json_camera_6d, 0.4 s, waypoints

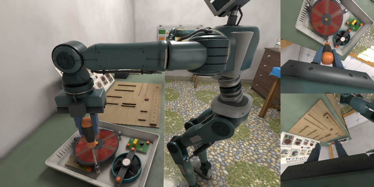R 179 -291 1080, -40 90 -19, 83 26 -50, 46. L -147 104 407, 0 88 47, 100 -1 1, 29. Base. Camera 1275, -1 -88 -47
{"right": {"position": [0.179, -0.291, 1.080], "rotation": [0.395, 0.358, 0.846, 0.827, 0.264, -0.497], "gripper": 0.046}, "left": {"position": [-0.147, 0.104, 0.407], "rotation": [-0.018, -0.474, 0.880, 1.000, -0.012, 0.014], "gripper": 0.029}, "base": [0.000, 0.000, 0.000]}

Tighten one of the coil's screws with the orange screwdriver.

{"right": {"position": [0.178, -0.291, 1.080], "rotation": [0.395, 0.357, 0.846, 0.827, 0.263, -0.497], "gripper": 0.046}, "left": {"position": [-0.147, 0.108, 0.408], "rotation": [0.799, -0.292, 0.525, 0.601, 0.373, -0.707], "gripper": 0.016}, "base": [0.000, 0.000, 0.000]}
